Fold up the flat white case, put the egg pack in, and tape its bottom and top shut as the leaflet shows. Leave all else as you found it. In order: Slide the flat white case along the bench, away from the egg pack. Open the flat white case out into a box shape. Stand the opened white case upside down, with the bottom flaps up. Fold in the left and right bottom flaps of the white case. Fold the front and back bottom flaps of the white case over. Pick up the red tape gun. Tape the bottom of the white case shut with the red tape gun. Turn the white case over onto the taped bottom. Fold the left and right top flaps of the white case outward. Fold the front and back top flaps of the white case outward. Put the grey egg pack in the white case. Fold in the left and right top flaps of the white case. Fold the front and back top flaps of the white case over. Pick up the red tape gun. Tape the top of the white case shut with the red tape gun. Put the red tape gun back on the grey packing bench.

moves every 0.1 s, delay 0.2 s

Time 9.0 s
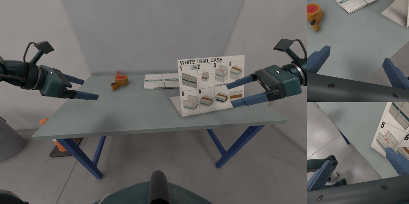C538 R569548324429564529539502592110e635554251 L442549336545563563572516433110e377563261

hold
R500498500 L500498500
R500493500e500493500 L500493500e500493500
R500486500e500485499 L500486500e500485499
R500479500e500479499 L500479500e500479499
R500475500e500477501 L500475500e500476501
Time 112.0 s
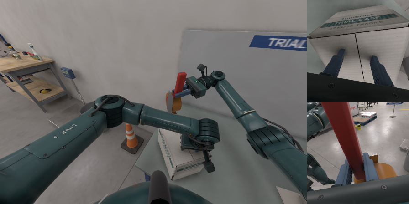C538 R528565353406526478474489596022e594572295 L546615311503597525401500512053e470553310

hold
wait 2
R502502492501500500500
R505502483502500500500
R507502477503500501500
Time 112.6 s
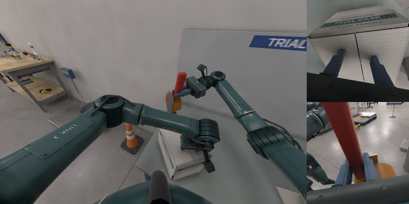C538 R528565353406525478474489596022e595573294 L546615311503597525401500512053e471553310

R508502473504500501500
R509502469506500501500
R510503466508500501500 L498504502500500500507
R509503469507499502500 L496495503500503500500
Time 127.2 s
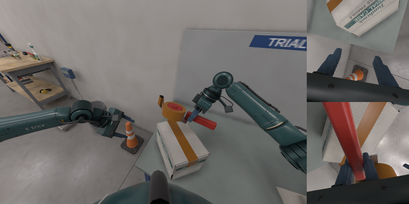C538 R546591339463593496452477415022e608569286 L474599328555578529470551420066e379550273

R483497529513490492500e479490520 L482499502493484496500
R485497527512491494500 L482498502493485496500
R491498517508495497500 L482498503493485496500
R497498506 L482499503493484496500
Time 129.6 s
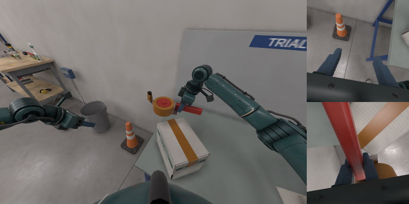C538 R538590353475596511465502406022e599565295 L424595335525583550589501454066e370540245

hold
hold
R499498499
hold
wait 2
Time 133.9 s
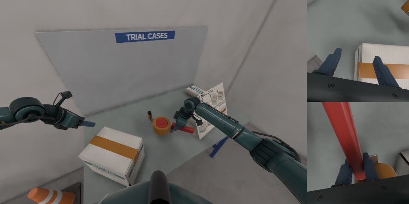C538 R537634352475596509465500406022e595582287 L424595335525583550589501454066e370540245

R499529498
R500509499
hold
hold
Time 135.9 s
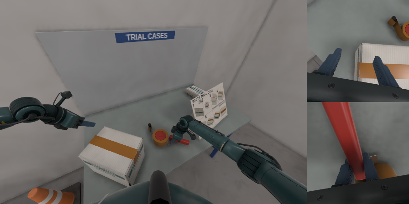C538 R536660352475596509465500406022e588591284 L424595335525583550589501454066e370540245

R500499500
hold
hold
hold
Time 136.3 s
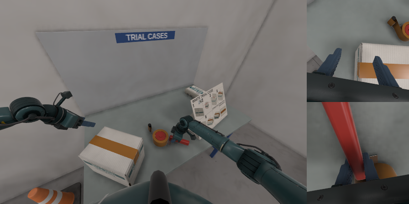C538 R536660352475596509465500406022e588591284 L424595335525583550589501454066e370540245

hold
hold
R500500499500500499539
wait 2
R500500500
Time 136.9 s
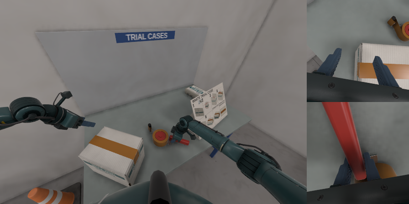C538 R536660352476597509465501406034e588591284 L424595335525583550589501454066e370540245

hold
hold
hold
hold
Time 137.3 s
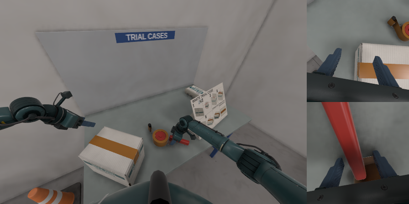C538 R536660352476597509465500406061e588591284 L424595335525583550589501454066e370541245

R505478498 L507500504498503493460
R511457496500500501463 L513499508496506487460
R512452492500500504500 L515498510496507484463
R509457485499500508500 L516498510496507483500
R507464479499500513500 L515498510496507484500
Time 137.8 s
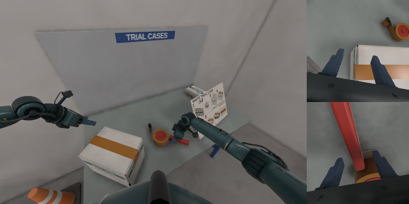C538 R538651351476596510465500406057e593588284 L427595336535581546586491451052e370541247

R505468474499500517500 L515498510496507484500
R504469473499500519500 L516497509495506484500
R503468474499500519500 L515497509495506484500
R503468480499500519500 L515497509496507484500
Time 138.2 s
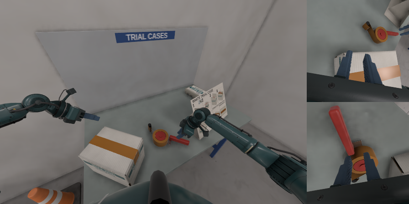C538 R542633341456589509466492406024e609586272 L435593341562571535573464442024e372545255

R502468487499500519500 L515497509496507484500
R501468493499500519500 L515497510496507484500
R501469498499500519500 L514496510496507484500
R501468500499500519500 L514496510496507484500
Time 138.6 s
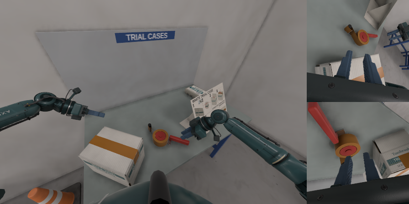C538 R543619333433574508470482406024e617584263 L441592345580555523556444439024e375551263

R501467500499500519500e504499493 L514496509496507484500
R502467501499500519500 L514496509496507484500
R502467503499500519500 L514496509495507484500
R500467510499500519500 L514496509495506484500
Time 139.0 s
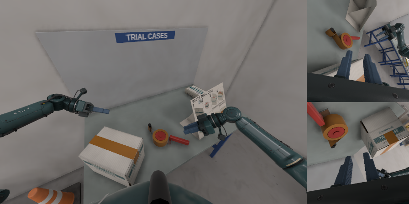C538 R543605333415553507476473407024e618584260 L447590349593535511534430437024e381558273

R499468519500500519500 L513495509496506484500
R499467525500500519500 L512495509496507484500
R499468527499500518500 L512495509496507485500
R499467528499500518500 L508498506497504490500
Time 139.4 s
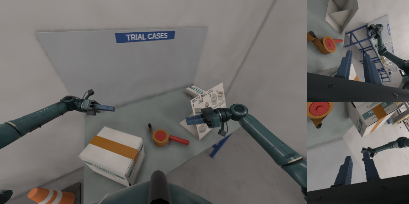C538 R544592337405530506483467407024e615587262 L452588353599515501512421440024e387564280

R499469526499500517500
R500481515500501511500
R500493505
hold
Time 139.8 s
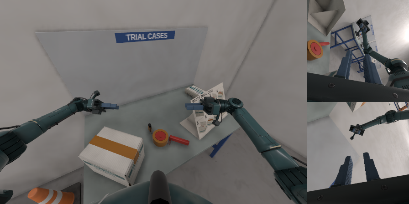C538 R544577350400502505494462408024e605589273 L455587355600499494496418443024e395569286

R500500500
hold
B493503497
B481508492
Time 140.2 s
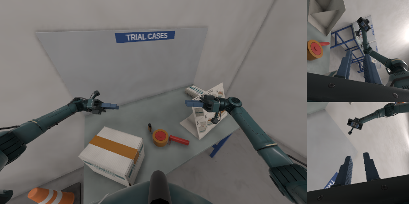C538 R544577350400501506494463407024e605589273 L455587355600500494496418442024e395569286

B468514487
B457520483
B449524480
L499499499 B446525478
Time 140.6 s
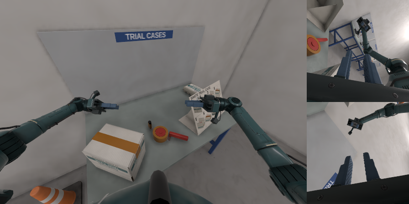C539 R544577350400500506494462407024e605589272 L455587355600500494496418443024e394569286

B445525478
B449523479
B456520482
B466516486
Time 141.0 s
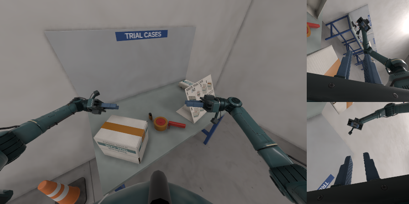C538 R544576350400501506494463407024e606589273 L455586356600500494496418442024e395569287

B477510490
B490504496
B498503499
B501506498
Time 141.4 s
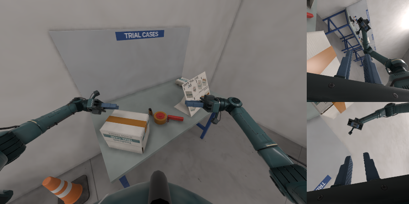C538 R544576350400501506494463407024e606589273 L455586356600500494496418442024e395569287

B501511496
B499517494
B498522493
B498526491
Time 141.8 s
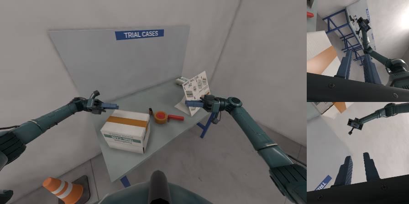C538 R544577350400501506494463407024e605589273 L455587355600500494496418442024e394569286

B498530490
B498533489
B498535488
B498536488
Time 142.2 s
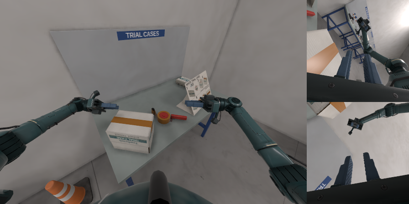C538 R544577350400501506494463407024e607589273 L455587355600500494497418442024e396569286

B498537488
B498536488
B498536487
B498535488
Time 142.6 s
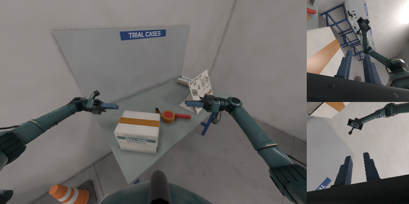C538 R544577350400501506494463407024e606589273 L455587355600500494496418442024e395569286

B499533489
B499529490
B499526491
B499523492
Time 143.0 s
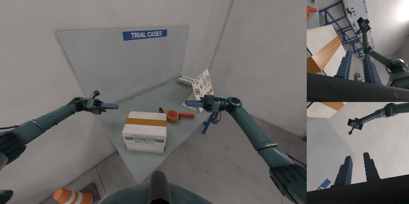C538 R544577350400501506494463407024e606589273 L455587355600500494496418442024e395569286

B499518494
B499513496
B499508497
hold
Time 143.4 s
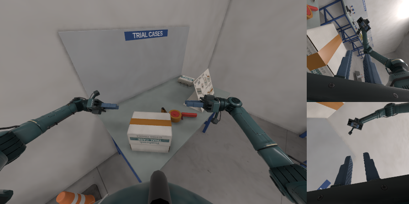C538 R544577350400501506494463407024e606589272 L455587355600500494496418442024e395569286

hold
hold
hold
hold
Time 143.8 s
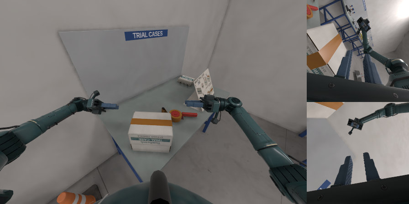C538 R544577350400501506494463407024e605589273 L455587355600500494496418442024e394569286

hold
R500503500e500503500 L500503500e500503500
R500508500e500508500 L500508500e500508500
R500514500e500514500 L500514500e500514500
R500520500e500519500 L500520500e500519500
R500524500e499522500 L500524500e501522500
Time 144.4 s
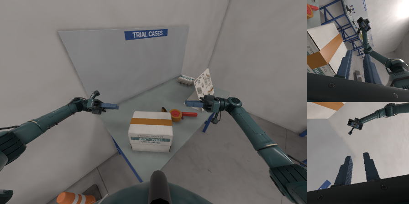C538 R544577350400501506494463407024e605589273 L455587355600500494496418442024e394569286

R500526500e499523499 L500526500e502523501
R500523500e499522500 L500523500e501522501
R500521500e500521500 L500521500e500521500
R500520500e500521500 L500520500e500521500
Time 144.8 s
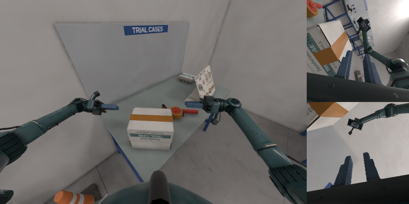C538 R544578350400501506494463407024e605590272 L455588355600500494496418442024e395569286

R500521500e500520500 L500521500e500521500
R500520500e500519500 L500519500e500520500
R500519500e500519500 L500518500e500519500
R500519500e500519500 L500519500e500519501
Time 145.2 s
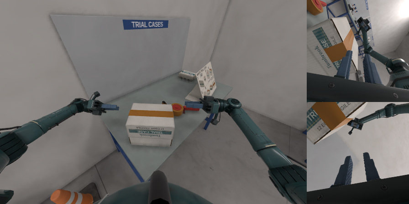C538 R544579350400501506494463407024e605591272 L455589355600500494496418442024e395571286

R500518500e500519500 L500519501e500519500
R500519500e500519500 L500519501e500519500
R500519500e500519500 L500519500e500519500
R500519500e500519500 L500519500e500519500
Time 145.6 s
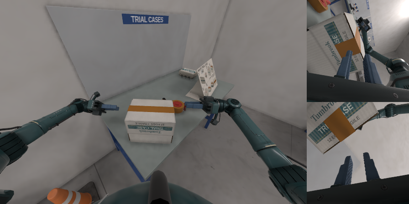C538 R544578350400501506494463407024e605591272 L455588356600500494496418442024e395571286

R500519500e500519500 L500519500e500519500
R500519500e500519500 L500519500e500519500
R500518500e500519501 L500518500e499519500
R500518500e501519501 L500517500e499519500
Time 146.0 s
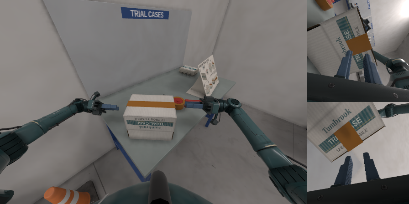C538 R544579350400501506494463407024e605591272 L455588356600500494496418442024e395571286

R500515500e501519501 L500515500e498518499
R500510500e501514501 L500510500e498513499
hold
hold
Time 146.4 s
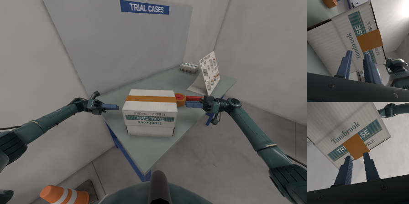C538 R544577350400501506494463407024e605590272 L455587355600500494496418443024e394569286

hold
hold
hold
R502520502
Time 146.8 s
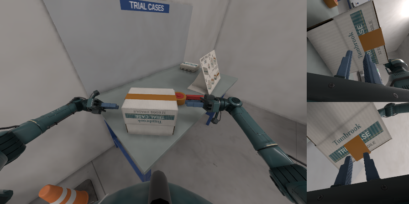C538 R544577350400501506494463407024e605589272 L455586356600500494496418442024e394569286

R504537503500499501500
R503529502
R501510501500500500500
hold
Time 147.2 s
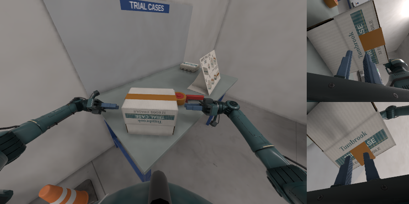C538 R545586351400500506495462408024e602591273 L455587355600500494496418443024e394569286

hold
hold
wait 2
R501499501
hold
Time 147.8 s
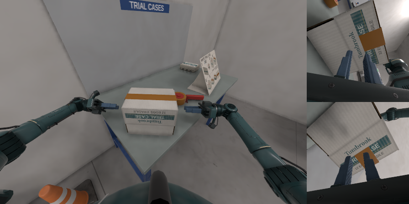C538 R545587351400500506495462407024e603591273 L455587355600500494496418442024e394569286

R500500500
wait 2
R483504500 L521505500
R467508500 L539509501
R465507500 L538508500
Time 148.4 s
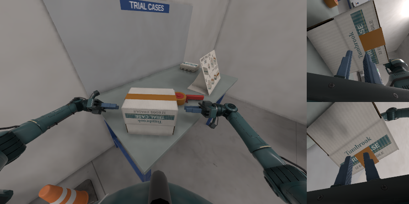C538 R545587351400500506494463407024e602592273 L456587356600500494497418442024e395569286

R474503500 L525503500
R485501500 L513501499
L504500500
hold
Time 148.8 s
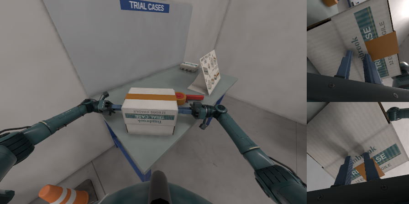C538 R531589351400500506495463407024e597595274 L470589356600500494496418443024e398572288

R499501500
hold
R498501501 L502501499
R497501501 L503501499
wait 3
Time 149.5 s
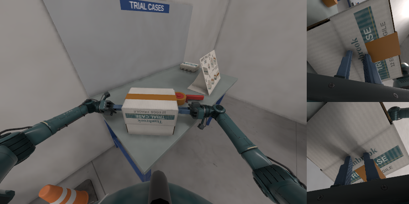C538 R531589352400500506495463407024e597595274 L470589356600499494496418443024e398572288

R497500500 L504499500
R497494500 L504494500
R497487500 L504487499
R498482498 L504482497
R499480496 L505480496
R500478495 L506478494
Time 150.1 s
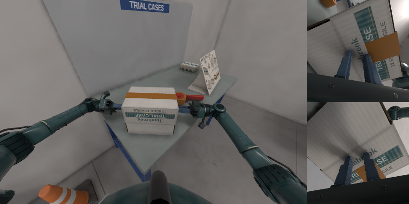C538 R531586352400500506495462408024e598594274 L470586356600500494497418443024e396570287

R500479494 L506479493
R500486493 L507486492
R500494493497500500500 L507495492496500500500
R499498495480500501500 L506499495480500501500
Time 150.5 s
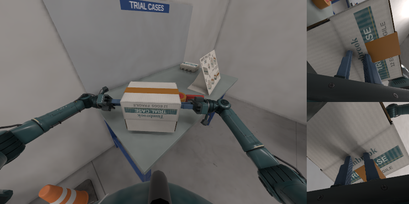C538 R532578349400500506495462407024e601593273 L471577353600500494497418442024e393568285

R497500496463501503500 L505500497463500502500
R497499499454501503500 L504499499454500503500
R497499500452500503500 L504499499452500503500
R497499500453500503500 L504499499452500503500
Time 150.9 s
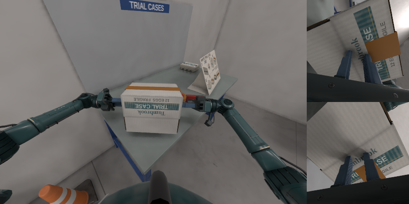C538 R533577347400500506495431427024e604591271 L472577352600500495499403476024e392565285

R497500500452500503500 L503500499452500503500
R497500500452500503500 L504499500452500503500
R497500500452500503500 L504499500452500503500
R497500499453500503500 L503499499453499503500
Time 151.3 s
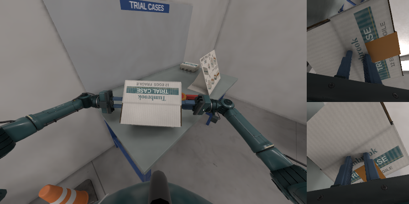C538 R533577348400500506499400490024e607588272 L472577352600500494503411546024e391562286

R496500499452500503500 L503499499452499503500
R496500500451499503500 L503500500451500502500
R497501500452499504500 L504499500452500502500
R497499498453500503500 L504499499453499503500
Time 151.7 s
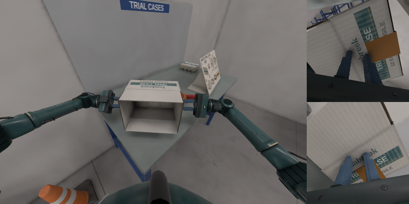C538 R533577348400500507504418558024e610584273 L472577352600500494506463593024e391558287

R497499497453500503500 L503499499452499503500
R496499499452499504500 L503499499451499503500
R496500500452499504500 L504499500452499503500
R497498500452499503500 L504499499452499503500
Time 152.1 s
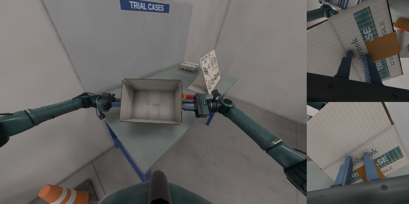C538 R533577348400500507507476597024e613581273 L472577352600500494506533594024e391555288

R497503499462499503500 L504505498461499502500
R497514499480499502500 L504515498480499501500
R497522499 L503523499
R496523499 L503524499
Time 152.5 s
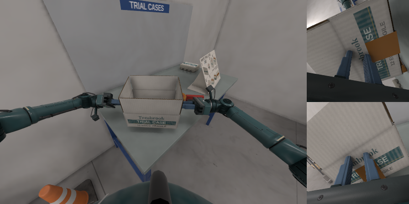C538 R533579348400500506506535593024e614579274 L472579351600500495503581559024e391554289

R496522500500498500500 L503523499
R497522500 L503523498500499500500
R497520500 L503522498
R497515499 L503517499
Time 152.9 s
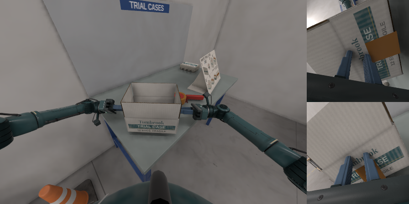C538 R533589348400501505505538593024e611582274 L472588351600500495503582557024e393559290

R497509499 L504511499
R497506499 L504507499
R496503499 L503504500
L503503500
